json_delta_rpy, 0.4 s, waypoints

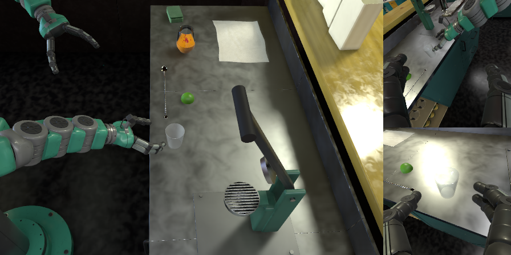R 736 123 1007, 78 39 -49, 44 -90 0, 87, tips 0 -53 145, 12 51 147, -12 51 147. L 480 298 1167, 61 -65 -45, -79 -53 -31, 126, tips 0 75 145, 12 -74 147, -12 -74 147. Camera 818 -505 1885, 4 60 -80, 100 1 5

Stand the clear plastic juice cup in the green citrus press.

{"right": {"position": {"x": 25.4, "y": 11.7, "z": -29.2}, "rotation": {"roll": 0.0, "pitch": -0.1, "yaw": -0.1}, "grip": 0.67, "thumb": {"thumb_x": 0.0, "thumb_y": 1.7, "thumb_z": 0.0}, "index": {"index_x": 0.0, "index_y": -1.0, "index_z": 0.0}, "middle": {"middle_x": 0.0, "middle_y": -1.0, "middle_z": 0.0}}}
